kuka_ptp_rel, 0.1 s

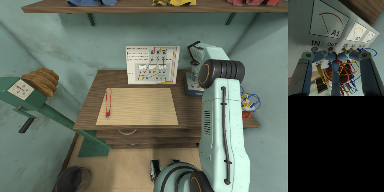R joints 10 49 52 -32 78 107, 597 -242 1008, -17 -52 -84, -26 -80 54, 8, tips 0 -11 132, 11 6 132, -12 6 133. Torso joints 279. Base. Camera 47 209 1521, 60 -1 -80, -1 -100 0

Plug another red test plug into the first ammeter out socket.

GRIP(0.0)
SET_index({index_x -1.3, index_y -0.7, index_z -0.5})
SET_middle({middle_x 1.7, middle_y -0.4, middle_z -1.6})
